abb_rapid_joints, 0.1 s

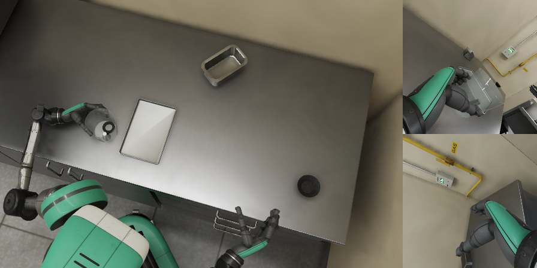R joints 57 53 -28 137 27 -58 153, 542 -95 307, 54 83 13, 83 -50 -27, 96, tips 15 -12 123, 21 106 124, 4 106 125, -13 107 122, -28 104 102. L joints -38 20 71 103 139 -79 3, 237 493 66, 44 -90 -8, -90 -44 -1, 81, tips 14 2 126, 21 -95 126, 4 -93 125, -12 -92 122, -28 -93 108. Torso joints 171. Camera 324 -158 1481, 16 28 -95, 87 -48 0
T_ROB_R: MoveAbsJ [56.7,52.8,-27.8,137.1,27.1,-58.0,153.5], vmax, fine, tool0;
T_ROB_R: g_MoveTo 96.0;
T_ROB_R: Set_thumb [14.9,-12.0,123.1];
T_ROB_R: Set_index [21.1,105.6,124.2];
T_ROB_R: Set_middle [3.9,106.3,125.3];
T_ROB_R: Set_ring [-12.6,106.7,121.6];
T_ROB_R: Set_little [-28.1,104.4,102.2];
T_ROB_L: MoveAbsJ [-38.1,20.3,70.9,102.9,139.1,-79.4,2.5], vmax, fine, tool0;
T_ROB_L: g_MoveTo 81.0;
T_ROB_L: Set_thumb [14.0,1.8,125.7];
T_ROB_L: Set_index [20.8,-95.1,126.3];
T_ROB_L: Set_middle [4.0,-93.3,125.4];
T_ROB_L: Set_ring [-12.3,-91.9,121.6];
T_ROB_L: Set_little [-28.0,-92.5,107.7];
Set_torso [171.1];

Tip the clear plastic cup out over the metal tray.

T_ROB_L: MoveAbsJ [-37.7,20.1,70.3,102.2,138.6,-79.7,1.7], vmax, fine, tool0;
T_ROB_L: g_MoveTo 66.2;
T_ROB_L: Set_thumb [14.5,-8.7,127.2];
T_ROB_L: Set_index [20.8,-89.1,126.8];
T_ROB_L: Set_middle [4.0,-88.8,125.4];
T_ROB_L: Set_ring [-12.3,-91.4,121.6];
T_ROB_L: Set_little [-28.0,-92.0,108.7];
